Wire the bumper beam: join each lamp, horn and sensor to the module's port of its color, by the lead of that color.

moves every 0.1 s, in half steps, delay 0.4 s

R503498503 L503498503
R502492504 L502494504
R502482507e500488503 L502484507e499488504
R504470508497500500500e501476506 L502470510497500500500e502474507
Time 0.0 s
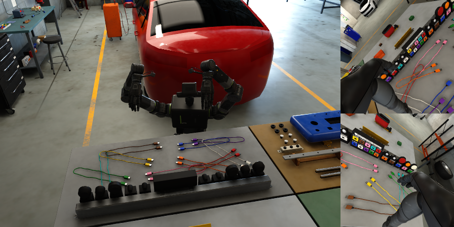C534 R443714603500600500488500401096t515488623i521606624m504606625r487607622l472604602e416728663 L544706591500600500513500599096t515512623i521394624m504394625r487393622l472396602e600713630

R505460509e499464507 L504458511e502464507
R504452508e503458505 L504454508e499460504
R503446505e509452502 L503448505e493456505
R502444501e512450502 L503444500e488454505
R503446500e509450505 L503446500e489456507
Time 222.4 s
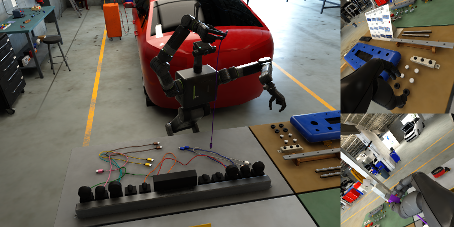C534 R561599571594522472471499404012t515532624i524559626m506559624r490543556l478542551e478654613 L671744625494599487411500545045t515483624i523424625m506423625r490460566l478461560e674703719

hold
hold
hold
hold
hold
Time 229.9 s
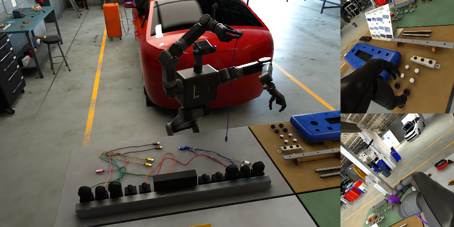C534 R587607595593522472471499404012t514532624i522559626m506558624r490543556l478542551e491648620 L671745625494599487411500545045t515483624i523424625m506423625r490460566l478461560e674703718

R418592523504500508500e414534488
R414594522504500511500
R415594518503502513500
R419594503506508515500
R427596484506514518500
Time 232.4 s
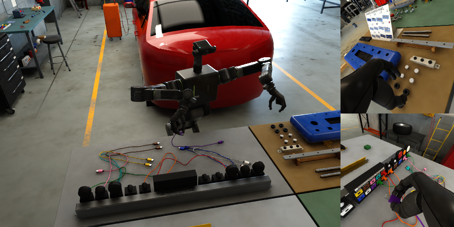C534 R503739551516590460407500463012t514532624i522559626m506559624r490543556l478542551e444695599 L671744625494599487411500545045t515483624i523424625m506423625r490460566l478461560e674703719

R482600425523512504500
R498596423520506504500
R507588425516500500500
R511576434510498498500
R508560444505496497500
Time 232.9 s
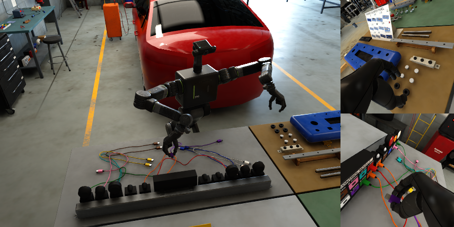C534 R491767534503598479401500483012t514532624i522559626m506559624r490543556l478542551e452702592 L671744625494599487411500545045t515483624i523424625m506423625r490460566l478461560e674703719

R509542455501496496500
R506520471
R506508484
R502500494
hold
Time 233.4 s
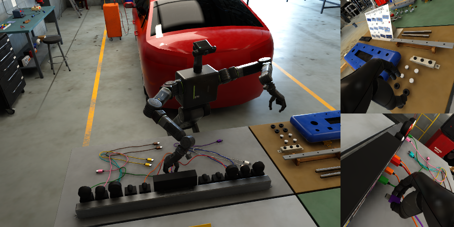C534 R492785519503599489401501483012t514532624i522559626m506559624r490543556l478542551e465710585 L671744625494599488411500545045t515483624i523424625m506423625r490460566l478461560e674703719

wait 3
R500496503
hold
R500496503
hold
hold
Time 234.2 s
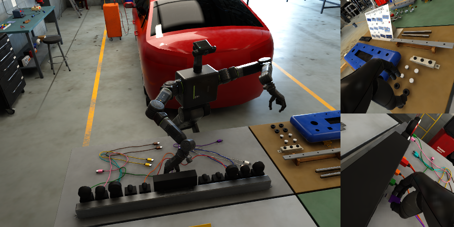C534 R493787516505599488402502482012t514532624i522559626m506559624r490543556l478542551e468712583 L671744625494599488411500545045t515483624i523424625m506423625r490460566l478461560e674703719

hold
R499500494
R502500488498502499500
R503500481498504499500
R502500478498506499500
R502500478
R503500484
R502498488
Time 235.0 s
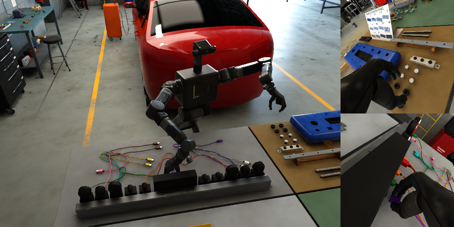C534 R494787514505599488401503483012t514532624i522559626m506559624r490543556l478542551e470713583 L671744625494599488411500545045t515483624i523424625m506423625r490460566l478461560e674703719

R502498491
R502498491
hold
hold
Rt506526490i500487495
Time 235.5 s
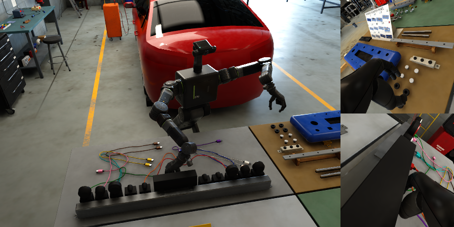C534 R494787510505599488401503485012t512532624i522559626m506559624r490543556l478542551e474715582 L671744625494599487411500545045t515483624i523424625m506423625r490460566l478461560e674703719

hold
R500500497
R499500502
R498500509
R496500517
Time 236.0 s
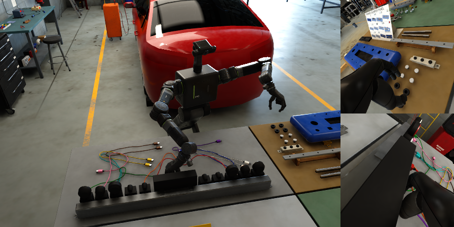C534 R494787510505599488401503486012t512531624i523558626m506559623r490543556l478542551e475715581 L671744626494599487411500545045t515483624i523424625m506423625r490460566l478461560e674703719

R495498525
R495496525
R495496519t505527490i497487495
R495498512
R498498506
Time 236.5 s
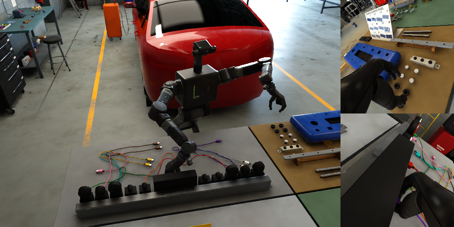C534 R494788512505599487401503485012t513531624i524558626m506559623r490543556l478542551e472714582 L671745625494599488411500545045t515483624i523424625m506423625r490460566l478461560e674703719

hold
hold
hold
R500498497
R500498490500502497500
R501498483498504496500t506527489
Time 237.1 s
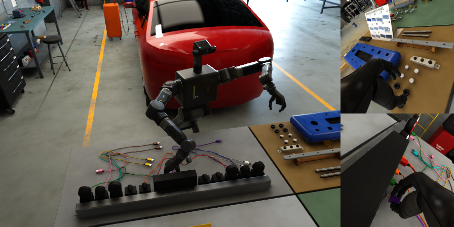C534 R493787515505599487401503485012t514531624i524558626m506558623r490543556l478542551e469713583 L671744625494599488411500545045t515483624i523424625m506423625r490460566l478461560e674703719

R502498478498504496500
R504498480
R503498484
R502498488
R503498490
hold
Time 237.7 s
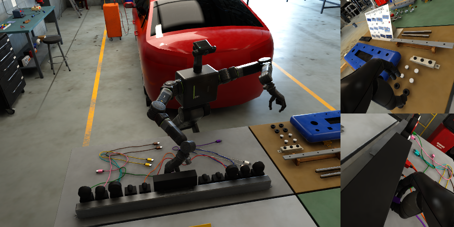C534 R494787512507599486401505487012t515531624i524558626m506558623r490543556l478542551e471714582 L671744625494599488411500545045t515483624i523424625m506423625r490460566l478461560e674703719

hold
hold
R501500496
R500500500
R499500507t508527490i497486495
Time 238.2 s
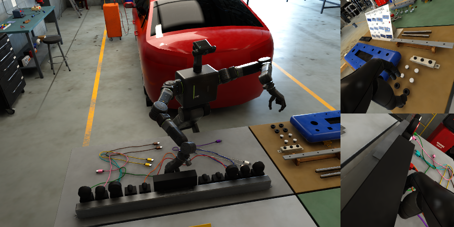C534 R494787510507599487401505488012t513532624i524558626m506559623r490543556l478542551e474715582 L671744626494599487411500545045t515483624i523424625m506423625r490460566l478461560e674703719

R497498516
R496498523
R494496526e482484506
R493496521e486490504
R497496513e489498504
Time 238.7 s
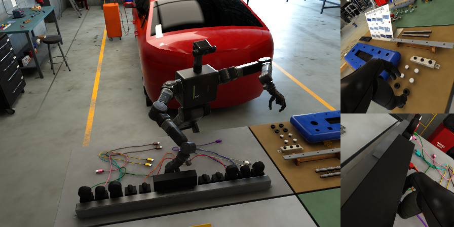C534 R494787511507599486401505488012t514531624i523559626m506559624r490543556l478542551e473715582 L671744625494599487411500545045t515483624i523424625m506423625r490460566l478461560e674703719

Re496500502
R497498503t502527490i498484494m500489495
R499498502
hold
hold
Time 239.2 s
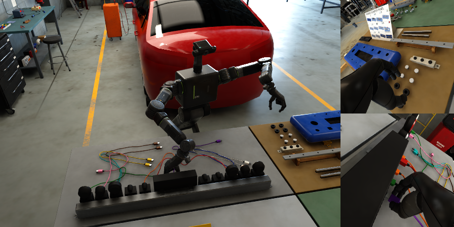C534 R493787515507599486401505488012t517532624i522560626m506558623r490543556l478542551e468713583 L671745625494599488411500545045t515483624i523424625m506423625r490460566l478461560e674703719

hold
R501496496500498500500
R503496490500494500500
R504496483500492500500
R505496481500492500500
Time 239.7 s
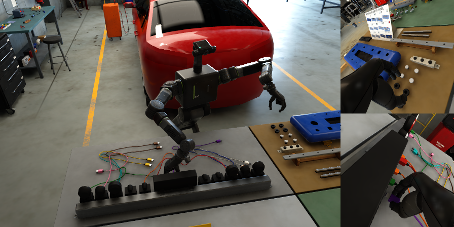C534 R493787516507599486401505488012t516532624i522560626m507558624r490543556l478542551e468712583 L671744625494599488411500545045t515483624i523424625m506423625r490460566l478461560e674703719

R504496483t501526490
R503496487
R500498490
R501498493
R502500494
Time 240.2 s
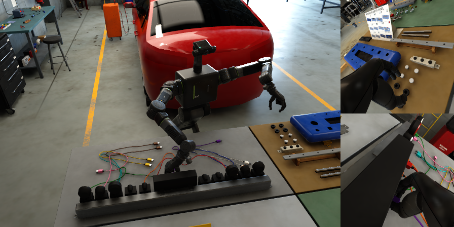C534 R494787512508599487402505482012t516532624i522560626m507558624r490543556l478542551e470713583 L671744625494599488411500545045t515483624i523424625m506423625r490460566l478461560e674703719

hold
hold
hold
R504500495496500499500t505527489i499486494
R505500494493500499500
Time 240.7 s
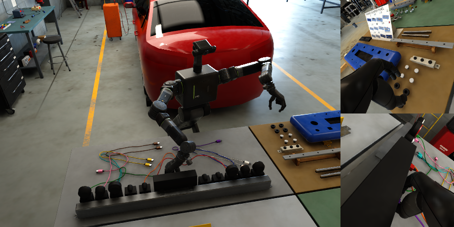C534 R494787510507599487402505483012t514532624i522559626m507558624r490543556l478542551e473713582 L671744625494599487411500545045t515483624i523424625m506423625r490460566l478461560e674703719

R506500492496498499500
R506500492501498498500
R507498495
R505498497
hold
R505498497500500500500
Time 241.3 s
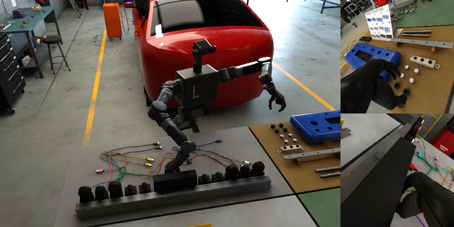C534 R494787510507599485402504483012t514532624i524559626m507558624r490543556l478542551e472713582 L671744625494599487411500545045t515483624i523424625m506423625r490460566l478461560e674703719

hold
hold
R504498498494498498500
R506500499490498497500
R504500501483498496500
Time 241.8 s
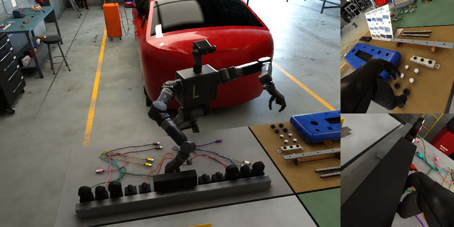C534 R494787510507599486402505483012t514532624i524559626m507559624r490543556l478542551e473714582 L671744625494599487411500545045t515483624i523424625m506423625r490460566l478461560e674703719

R506500502481498495500
R506500499490500497500
R507498495503500500500
R508496494516500503500
R508496491523498504500
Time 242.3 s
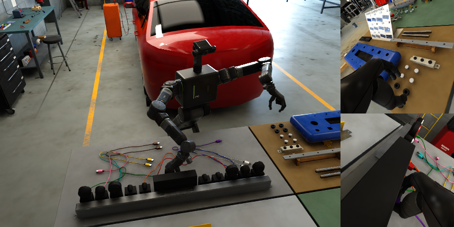C534 R494787510508598480402504482012t515532624i524559626m507559624r490543556l478542551e470713583 L671744625494599487411500545045t515483624i523424625m506423625r490460566l478461560e674703719

R508498491522498502500
R508498494513498500500
R505498497498498499500
R504500498485498496500
R505500494485498496500
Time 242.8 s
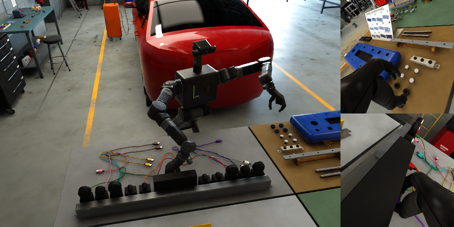C534 R494787510507599486402504483012t515532624i524559626m507558624r490543556l478542551e473714582 L671744625494599487411500545045t515483624i523424625m506423625r490460566l478461560e674703719

R507500488
R510498485t505526490m498487494
hold
R510498490
R508498494500500497500
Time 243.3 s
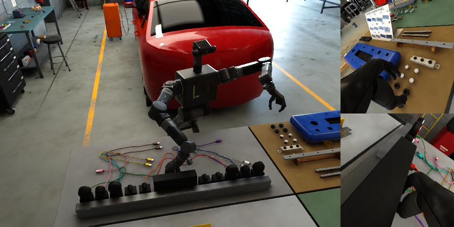C534 R494787510507599485402504482012t515532624i524559626m507558624r490543556l478542551e472714582 L671744625494599487411500545045t515483624i523424625m506423625r490460566l478461560e674703719

R507498498501500498500
R504498501503498500500
R506496502
hold
hold
